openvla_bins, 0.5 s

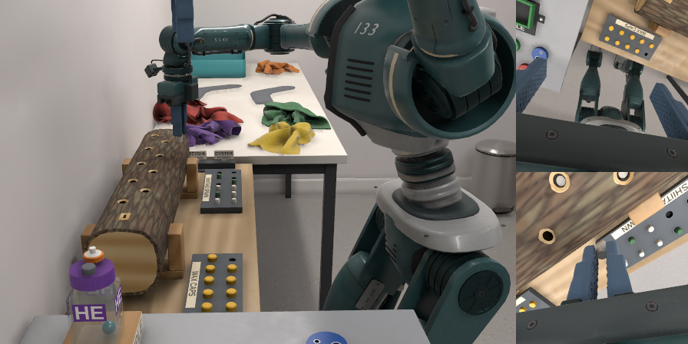R -184 -98 1401, -1 94 33, 38 -30 87, 11. L -102 -194 800, 0 94 34, -18 -33 93, 110. Base. Camera 571, 0 -94 -34

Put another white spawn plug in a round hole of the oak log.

100 139 93 128 128 128 14 128 128 128 128 128 128 255 128 128 128
